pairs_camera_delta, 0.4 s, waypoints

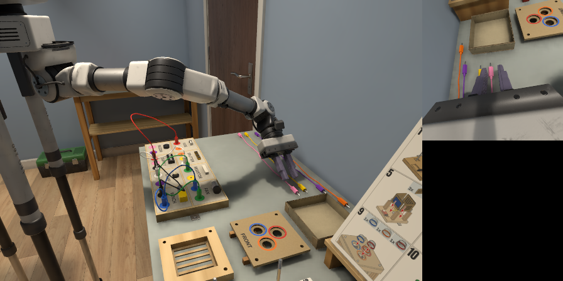R 234 104 787, 29 88 -37, -93 17 -33, 23. Base. Camera 1285, -3 -90 -43

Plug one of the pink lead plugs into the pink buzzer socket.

position x=+11 y=+40 z=+9 rotation rx=-2.5 ry=+2.7 rz=+0.3
